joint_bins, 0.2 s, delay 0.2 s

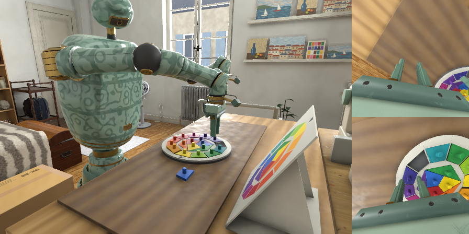R joints 107 -10 -115 56 134 -85 88, 551 68 858, 0 0 -100, -2 -100 0, 32. L joints 71 54 -53 104 125 -133 -64, 499 311 907, 0 0 -100, 40 -92 0, 32. Torso joints 254. Base. Camera 782 -724 1143, -44 86 -26, 89 46 -1

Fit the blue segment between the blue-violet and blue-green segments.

135 163 126 166 117 135 128 74 128 128 128 128 128 128 128 74 128 128 128 128
